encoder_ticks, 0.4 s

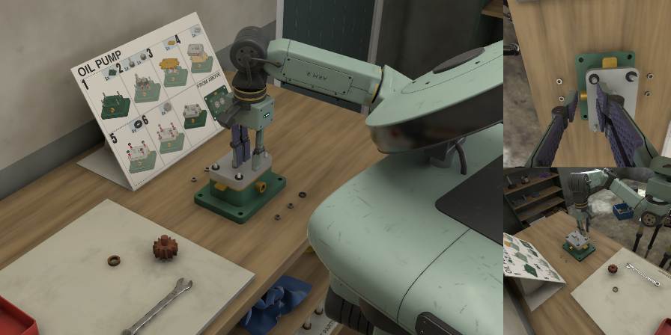R joints 74 114 -68 105 -61 103 -60, 634 -108 131, 0 0 -100, 99 16 0, 27. Torso joints 581. Base. Camera -154 598 848, 61 -55 -57, -67 -75 1
2892,3340,1280,3244,1356,3224,1365,27,581,0,0,2048

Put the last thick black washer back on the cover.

3023,3316,1292,3237,1341,3252,1372,27,581,0,0,2048
